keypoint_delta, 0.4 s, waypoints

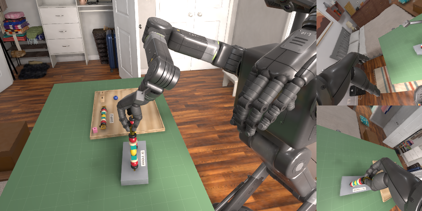R -89 431 597, 0 100 0, -91 0 42, 0, tips 15 37 124, 24 51 125, 5 53 125, -10 43 56, -22 42 51. L 180 205 326, 0 100 0, 90 0 43, 96, tips 15 12 123, 21 -106 124, 4 -106 125, -13 -107 122, -28 -104 102. Base. Camera 643, 0 51 86, 100 0 0

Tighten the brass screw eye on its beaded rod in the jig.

R500499500505500501495500500t500499500i500501500m500502501r500500500l501499501 L500500500500500499500500499 B500500500
